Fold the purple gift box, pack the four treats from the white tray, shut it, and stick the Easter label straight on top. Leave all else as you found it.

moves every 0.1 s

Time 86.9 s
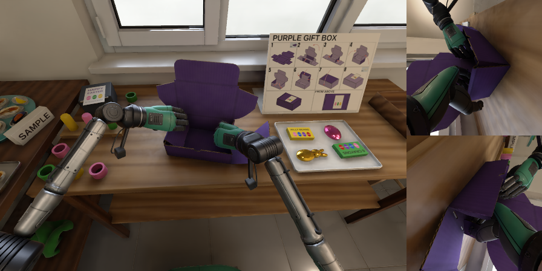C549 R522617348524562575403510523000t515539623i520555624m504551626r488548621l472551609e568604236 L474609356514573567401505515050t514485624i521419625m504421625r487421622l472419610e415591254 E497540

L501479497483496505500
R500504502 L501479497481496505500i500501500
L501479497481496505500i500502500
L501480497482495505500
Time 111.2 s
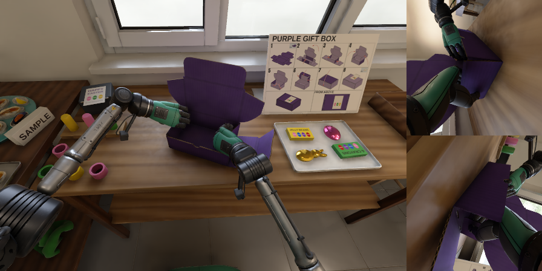C549 R524617347539547579409508540000t519543622i521556625m505552625r487548621l472550609e565605228 L479615365533573560409506542003t516461623i520443624m504443624r488443621l472442609e421581270 E497540

L500505501t504467483i500519492m500510496
L500507501r500504498
L500508500t503467483
hold
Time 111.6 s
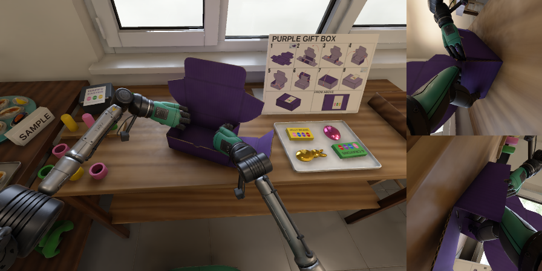C549 R524617347539548579409508540000t519543622i521556625m505552625r487549621l472550609e565605229 L479615366533572561409506542003t516462623i527445624m504444624r488443621l473442609e422581270 E497540

L499507500
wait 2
L499510500t502472487i493515493m501508496r500502499l501501500
L499512500t500480492i493511495m501506497r500501500
L499515500t500485495i494509497m501505498l501500500
L499517501t501488496i496507497m500504498
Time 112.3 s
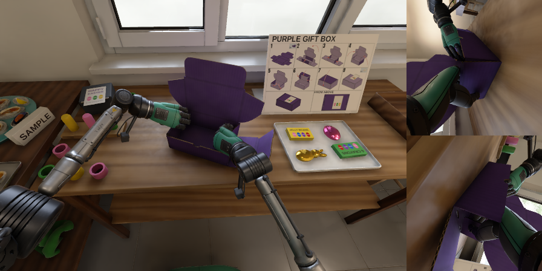C549 R524617348539548578409508540000t519543622i521556625m505552625r487549621l472550609e565606229 L479616366533572561409507542003t514462623i522444625m504443624r487443621l473442609e422582270 E497540

L499518502i499506498m500502499r500501500l500499500
L499519502t504490497i499505498
L499519502t504491498i500504499m500502500
L499520502t504492498m500502500
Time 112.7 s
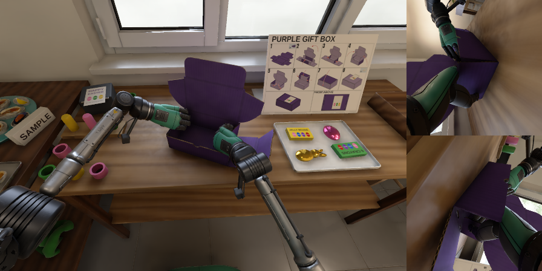C549 R524617348539548578409508540000t519543622i521555625m505552626r487549621l472550609e564606229 L479618366533572561409507541005t512463623i521443625m504443624r487442621l473441609e422582270 E497540

L499519502t504492498i500503499
hold
Lt504492498
Lm500501499
Lt504493498
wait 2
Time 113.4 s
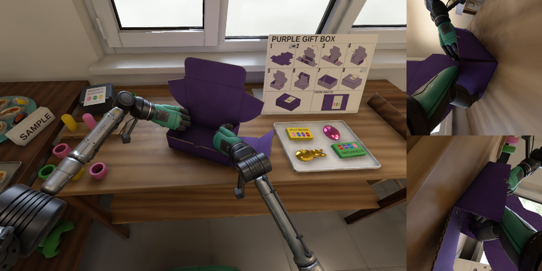C549 R524617348539548578409508541000t519543622i521556625m505552626r487549621l472550609e564606229 L479619366532574560409507541006t512464624i521443625m504443624r487443621l473441609e422581271 E497540

L498518502
L498520502
L497521502
L497522502
hold
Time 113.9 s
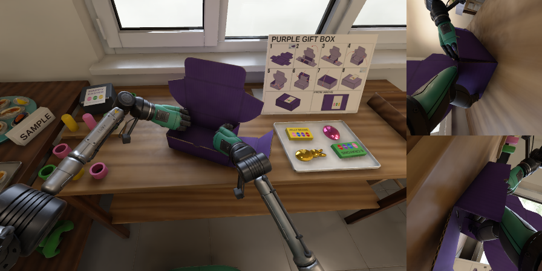C549 R524617348539548578409508541000t519543622i521556625m505552626r487549621l472550609e564606229 L479619366532574559409507541006t512464623i521443625m504443624r487443621l473441609e422581271 E497540

hold
hold
hold
hold
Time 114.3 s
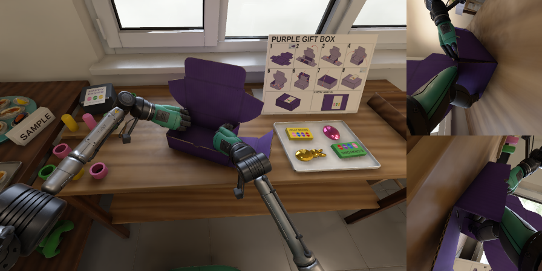C549 R524617348539548578409508541000t519543622i521556625m505552626r487549621l472550609e564606229 L479619366532574559409507541006t512464624i521443625m504443624r487443621l473441609e423581271 E497540

Lt502496499i500501500m500501500
L497521502t500501500i500501500m500501500r500501500
Li500499500m500499500r500499500l500499500
Lt500502500i500498500m500498500r500498500l500498500
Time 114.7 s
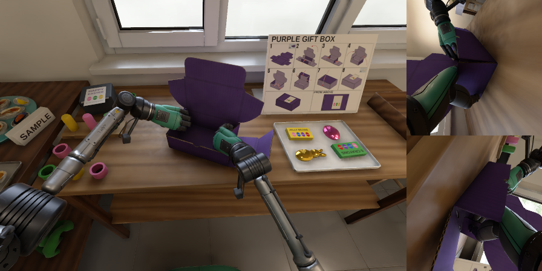C549 R524617348539548578409508541000t519543622i521556625m505552626r487549621l472550609e564606229 L479619366532575559409507541008t511466624i521443625m504442625r487442621l473441609e423581271 E497540

Lt500502500i500497500m500497500r500497500l500497500
Lt500503500i500497500m500496500r500496500l500496500
Lt502506500i500493500m500493500r500492500l500492500
Lt503506500i500493500m500493500l500492500
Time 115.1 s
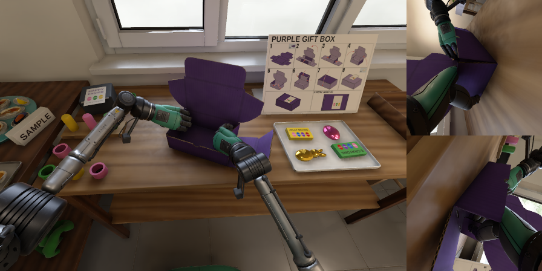C549 R524617348539548578409508541000t519543622i521556625m505552626r487549621l472550609e564606229 L479619366531575558409507541018t512470624i521437625m504436625r487436621l473434609e423581272 E497540

Lt503505501r500495500
Lm500498501
L497521503
L497522503
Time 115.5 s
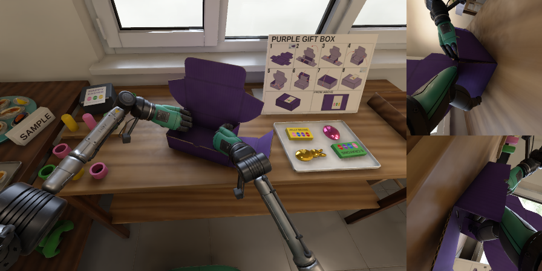C549 R524617348539548578409508541000t519543622i521556625m505552626r487549621l472550609e564606229 L479619366531575558409507541026t514474625i521433625m504433625r487433621l473430609e423581272 E497540

hold
L497523503
Lt501500500
hold
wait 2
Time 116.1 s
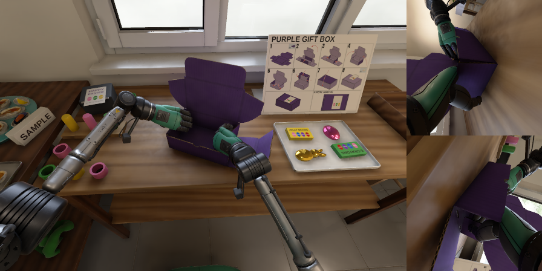C549 R524617348539548578409508541000t519543622i521556625m505552626r487549621l472550609e564606229 L479620366531576557409507541025t515474625i521433625m504433626r487433621l473430609e423581272 E497540

L497523503
L497524503
hold
hold
L497524503
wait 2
L498518503t500503500i500496501m500497500r500496500l500497500
L498513502
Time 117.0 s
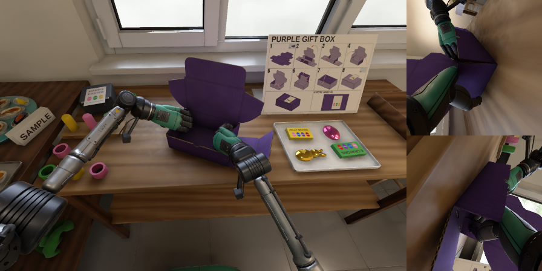C549 R524617348539548578409508541000t519543622i521556625m505552626r487549621l472550609e564606229 L479619366531576557409507541028t515475625i521431625m504432626r487431621l473429609e423581272 E497540

L499507502
L499501502i500499500
L500496501
L500493501
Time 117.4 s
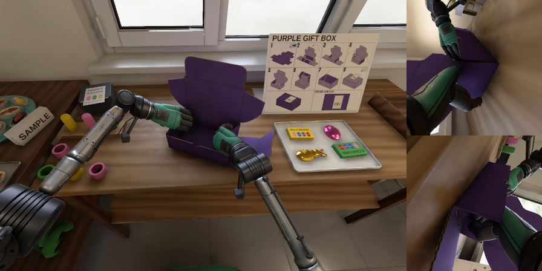C549 R524617347539548579409508540000t519544622i521556625m505552625r487549621l472550609e565605228 L479617365532574559409506541032t515476625i521430626m503430626r487429621l473427609e422581270 E497540

L500494500
hold
hold
hold
L500504501t500496500i500504500m501503500r500503500l500503500
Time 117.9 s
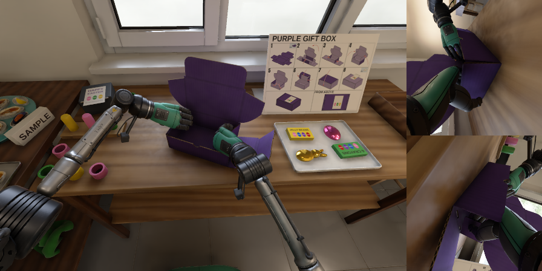C549 R524617347539547579409508540000t519544622i521556625m505552625r487548621l472550609e565605228 L479616365533573560409506542032t515476625i521430626m503430626r487429621l473427609e421581269 E497540

L500507502t500494500i500506500m501506500r500505500l500505500
L499509502i500506500
L499508501t500494499i500504499m500502499r500507500l500507500
R501509501 L499506501t501482495i500510497m500505498r500508500l500507500
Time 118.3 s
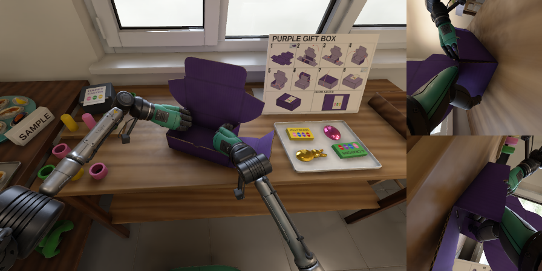C549 R524617347539548579409508540000t519544622i521556625m505552626r487549621l472550609e565605228 L479618365533573560409507542020t515470624i521436626m504436625r487434621l473433609e422582270 E497540

R500507502e501501494 L499505500500499500500t500496500i500506500m500505500r500504500l500503500
R500507503505499498500 L497505498500497500500t500499501i500503501m500504501r500505500l500504500
R499507504505495498500 L494505494500495500500t500506501i500496501m500503501r500505500l500504500e494510487
R497507505505492498500 L491505490501492500500m500505500
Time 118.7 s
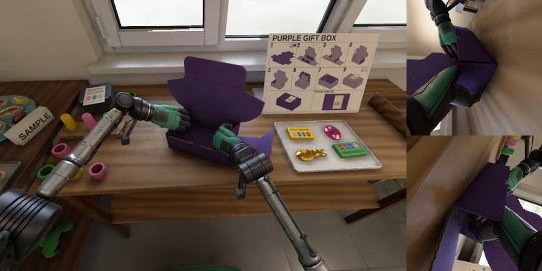C549 R523616347536547580408507537000t520544622i521556625m505552625r487548621l472550609e568605229 L478618364530574561408507538011t515466624i521440626m504440626r487441622l472439609e421583267 E497540

R497507505505490498500 L489505487501490500500m500505500r501500500l500505500
R497507506505489498500 L488504486501489500500m500503500l500505500
R497507508504489498500 L489504487501489500500t501483496i500509498m500503498r501503499l501501500
R497507509504489499500 L490504487501488500500t503469487i499517494m500507495r500504498l501502499
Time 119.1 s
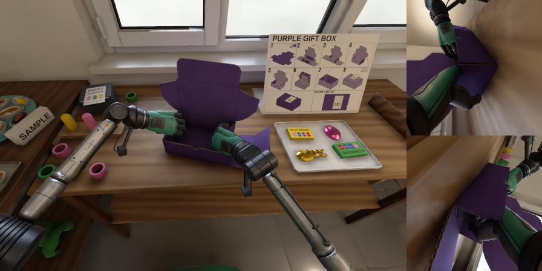C549 R520616348525547585403508524000t520545622i521557625m505552626r487548621l472550609e578602235 L474618359521573565403506525011t515467624i521439625m504443626r488442622l472442610e415587259 E497540

R497507509505489499500 L490504487500488500500t505461480i499521491m500510494r500505498l501502499
R497507508505488499500 L491504485500488499500t505466481i499515493m500511494r500506498l501503499
R497507508504489499500t500531482i499479490m500487493 L492503486501489499500t505466482i500516493m501512495l501503499
R498507509504491500500 L493503488501491500500r501506498
